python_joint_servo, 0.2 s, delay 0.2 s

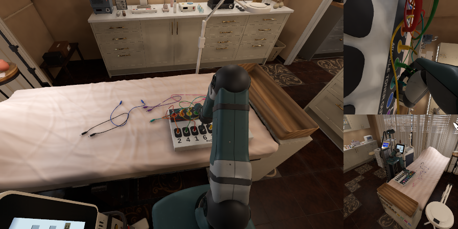R joints 17 47 115 -40 -63, 632 -199 65, 36 -67 -65, 88 48 0, 1, tips 17 35 107, 19 56 109, 7 45 63. Torso joints 620. Base. Head -12 49. Camera 16 156 798, 64 -14 -75, -21 -98 0
arm.servo_j([0.296, 0.818, 2.002, -0.705, -1.100])
arm.gripper.move(0.001)
arm.move_thumb(0.017, 0.035, 0.107)
arm.move_index(0.019, 0.056, 0.109)
arm.move_middle(0.007, 0.045, 0.063)
torso.move(0.620)
base.move(0.000, 0.000, 0.000)
head.move(-0.214, 0.854)

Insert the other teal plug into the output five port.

arm.servo_j([0.298, 0.806, 1.997, -0.668, -1.077])
arm.gripper.move(0.009)
arm.move_thumb(0.018, 0.029, 0.107)
arm.move_index(0.018, 0.065, 0.107)
arm.move_middle(0.007, 0.044, 0.071)
